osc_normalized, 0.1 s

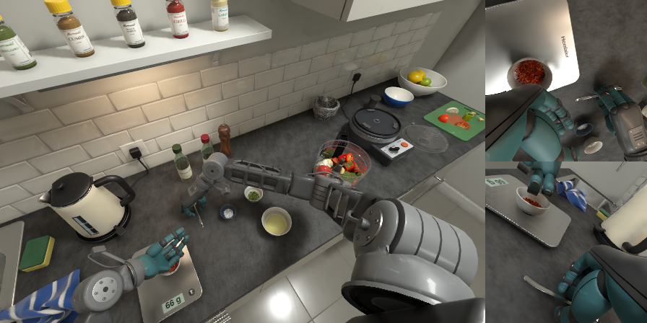R 510 -311 15, 0 0 -100, 61 79 0, 20, tips 15 30 124, 23 64 126, 6 64 125, -10 40 66. L 454 -187 130, -25 -97 -1, -1 -1 100, 27, tips 15 -26 124, 24 -68 125, 7 -68 125, -10 -40 66. Base. Head -63 50. Camera 194 -69 733, 29 -57 -77, -89 -45 0

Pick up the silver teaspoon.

[0.000, 0.000, 0.000, 0.000, 0.000, 0.000, 0.76, 0.000, 0.006, 0.000, 0.000, -0.006, 0.000, 0.000, -0.013, 0.000, 0.000, 0.000, 0.000, 0.000, 0.000, 0.000, 0.000, 0.000, 0.000, 0.44, 0.000, 0.000, 0.000, 0.000, 0.000, 0.000, 0.000, 0.000, 0.000, 0.000, 0.000, 0.000, 0.000, 0.000, 0.000, 0.000, 0.000]
